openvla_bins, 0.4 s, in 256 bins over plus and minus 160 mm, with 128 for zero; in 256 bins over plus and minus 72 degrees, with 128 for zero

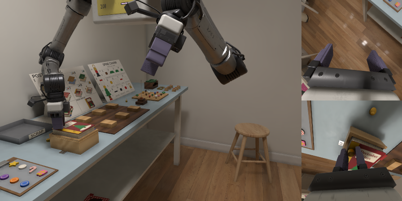R -376 99 943, 1 96 26, -16 -26 95, 23. L 4 -86 543, -40 90 -14, -15 9 98, 94. Base. Camera 443, -1 -96 -26

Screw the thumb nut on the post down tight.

127 128 128 127 47 107 62 128 128 128 128 128 128 255 128 128 128
